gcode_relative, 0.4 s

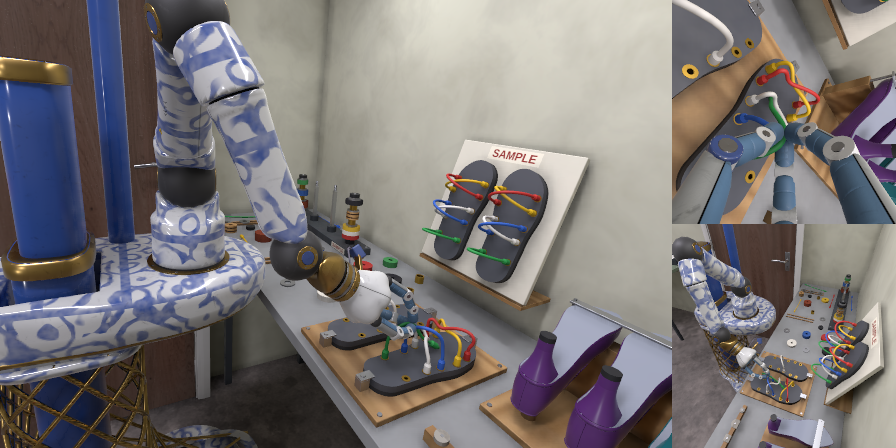R 357 -350 113, 82 -10 -56, 17 -89 41, 3, tips 0 -9 149, 7 5 149, -9 6 149. Base. Camera -59 -765 451, 50 82 -29, 86 -49 9

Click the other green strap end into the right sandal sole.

G91 G1 X-4.5 Y0.9 Z1.3 A-0.2 B1.4 C13.8 S0.0
